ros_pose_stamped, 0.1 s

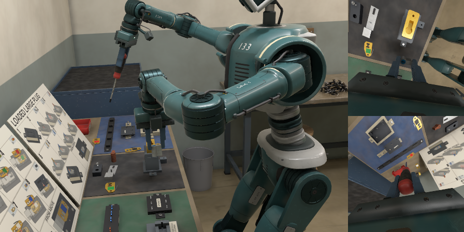R 492 -307 308, 33 -6 -94, 32 95 5, 29. L 397 72 118, -2 -16 -99, -100 -7 3, 29. Base. Camera 451 1126 554, -10 -94 -31, -99 12 -4
right_pose: {position: {x: 0.4919, y: -0.3067, z: 0.3075}, orientation: {x: 0.163, y: 0.972, z: -0.003, w: 0.170}}
right_gripper: {position: 0.0288}
left_pose: {position: {x: 0.3968, y: 0.0718, z: 0.1181}, orientation: {x: 0.729, y: -0.679, z: 0.050, w: 0.066}}
left_gripper: {position: 0.0294}
base: {forward: 0.0000, left: 0.0000, turn_left: 0.000}

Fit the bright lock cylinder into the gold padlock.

right_pose: {position: {x: 0.4918, y: -0.3068, z: 0.3078}, orientation: {x: 0.163, y: 0.972, z: -0.003, w: 0.171}}
right_gripper: {position: 0.0000}
left_pose: {position: {x: 0.3987, y: 0.0570, z: 0.1312}, orientation: {x: 0.816, y: -0.574, z: 0.052, w: 0.051}}
left_gripper: {position: 0.0003}
base: {forward: -0.0002, left: 0.0001, turn_left: 0.000}
